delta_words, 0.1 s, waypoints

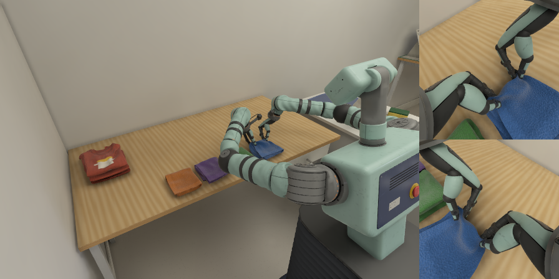R 260 711 1072, 0 84 -55, -64 42 64, 0, tips 12 29 104, 18 40 105, 4 42 103. L 194 711 1034, 47 83 -29, 21 -43 -88, 4, tips 16 -26 105, 18 -42 105, 3 -44 103. Base. Camera 1523, -2 55 84, 100 4 0

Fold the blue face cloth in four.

R up 2 away 2 tipright 1 open 1t502513494i499498497m499508501 L up 2 away 2 tipaway 0 close 4t498484494i499502498m501493501 B500500500
